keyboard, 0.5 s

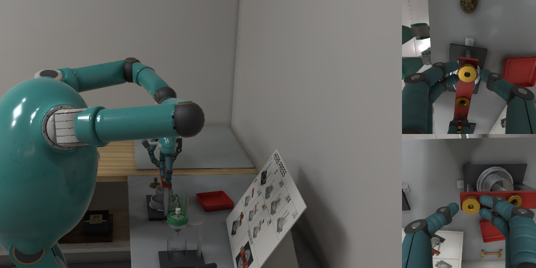R -79 701 1630, 1 100 1, -18 -1 98, 31, tips 0 -25 145, 12 24 146, -12 24 147. L -99 704 1776, 0 100 0, 97 0 23, 31, tips 0 25 145, 12 -24 146, -12 -24 147. Base. Camera 1655, 1 32 95, 100 -5 0

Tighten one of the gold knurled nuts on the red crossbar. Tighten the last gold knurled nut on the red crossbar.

R> d1 w1 q58 L> a2 w1 q57 x1
